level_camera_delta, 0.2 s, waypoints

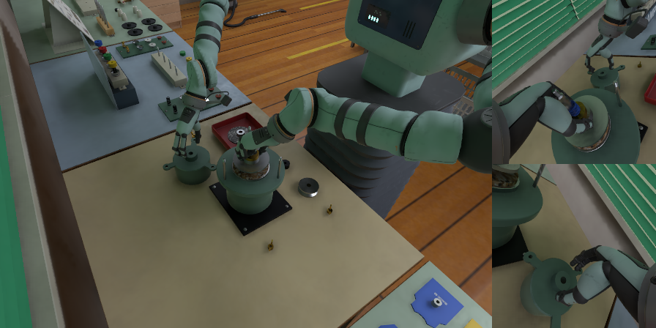R -148 584 617, 0 100 1, -53 0 -85, 52, tips 13 7 104, 20 72 106, 5 72 105. L 20 515 515, -5 97 26, 98 -1 22, 21, tips 20 -16 104, 12 -62 105, 6 -38 53. Base. Camera 686, 1 73 69, 100 -2 0

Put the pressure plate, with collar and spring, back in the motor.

R499500499500501501501t500500500i500500500m500500500 L500501500502500501485t496470490i505528490m500500500 B500500500
